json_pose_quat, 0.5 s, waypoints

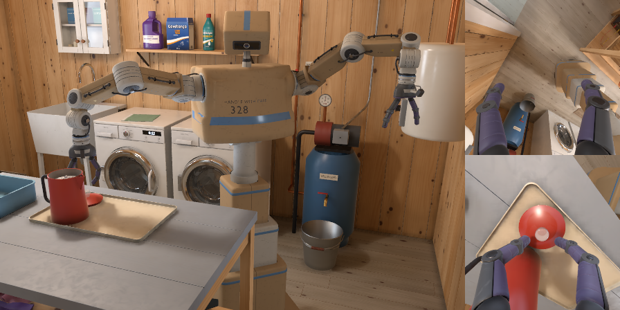R 113 -681 84, 0 0 -100, 0 100 0, 41, tips 0 -29 146, 0 28 146. L 448 451 296, 0 0 -100, 0 -100 0, 126, tips 0 75 146, 0 -74 147. Camera 1674 -678 649, -89 33 -30, 35 94 1
{"right": {"position": [0.113, -0.681, 0.084], "rotation": [0.001, 0.000, -1.000, 0.001], "gripper": 0.041, "thumb": [0.000, -0.029, 0.146], "index": [0.000, 0.028, 0.146]}, "left": {"position": [0.448, 0.451, 0.296], "rotation": [0.001, -1.000, -0.001, 0.000], "gripper": 0.126, "thumb": [0.000, 0.075, 0.146], "index": [0.000, -0.074, 0.147]}}

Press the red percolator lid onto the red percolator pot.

{"right": {"position": [0.116, -0.682, 0.058]}, "left": {"rotation": [0.000, -1.000, -0.001, 0.000]}}
